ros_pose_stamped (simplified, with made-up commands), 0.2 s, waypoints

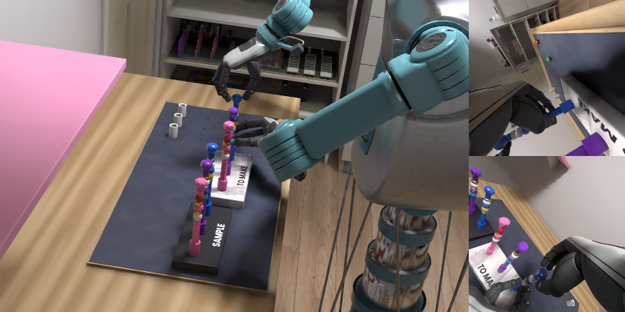R 421 -103 197, 0 0 -100, 97 25 0, 28, tips 11 25 124, 22 66 124, 4 69 126. L 417 -103 85, 93 1 -38, -1 100 0, 4, tips 16 -39 123, 23 -59 125, 4 -57 125. Base. Camera 305 1497 939, 6 -87 -49, -99 -12 10
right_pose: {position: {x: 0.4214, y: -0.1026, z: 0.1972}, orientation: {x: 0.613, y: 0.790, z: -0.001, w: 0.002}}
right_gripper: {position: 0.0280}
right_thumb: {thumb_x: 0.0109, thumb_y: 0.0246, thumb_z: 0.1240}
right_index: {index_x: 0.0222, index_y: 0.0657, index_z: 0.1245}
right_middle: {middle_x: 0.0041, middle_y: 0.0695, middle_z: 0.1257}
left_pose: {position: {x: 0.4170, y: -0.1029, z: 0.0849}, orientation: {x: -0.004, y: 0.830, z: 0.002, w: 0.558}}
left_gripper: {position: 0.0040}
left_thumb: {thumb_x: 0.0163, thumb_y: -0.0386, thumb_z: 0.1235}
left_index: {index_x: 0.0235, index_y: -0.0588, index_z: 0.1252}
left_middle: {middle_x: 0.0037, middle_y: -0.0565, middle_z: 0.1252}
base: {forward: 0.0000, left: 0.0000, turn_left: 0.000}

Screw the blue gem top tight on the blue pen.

right_pose: {position: {x: 0.4203, y: -0.1031, z: 0.1980}, orientation: {x: 0.610, y: 0.793, z: 0.000, w: 0.002}}
right_gripper: {position: 0.0371}
right_thumb: {thumb_x: 0.0149, thumb_y: 0.0200, thumb_z: 0.1238}
right_index: {index_x: 0.0211, index_y: 0.0717, index_z: 0.1255}
right_middle: {middle_x: 0.0041, middle_y: 0.0729, middle_z: 0.1253}
left_pose: {position: {x: 0.4158, y: -0.1038, z: 0.0834}, orientation: {x: 0.000, y: 0.830, z: 0.001, w: 0.558}}
left_gripper: {position: 0.0000}
left_thumb: {thumb_x: 0.0193, thumb_y: -0.0708, thumb_z: 0.1068}
left_index: {index_x: 0.0200, index_y: -0.0386, index_z: 0.1161}
left_middle: {middle_x: 0.0042, middle_y: -0.0459, middle_z: 0.1187}
base: {forward: -0.0001, left: 0.0002, turn_left: 0.000}
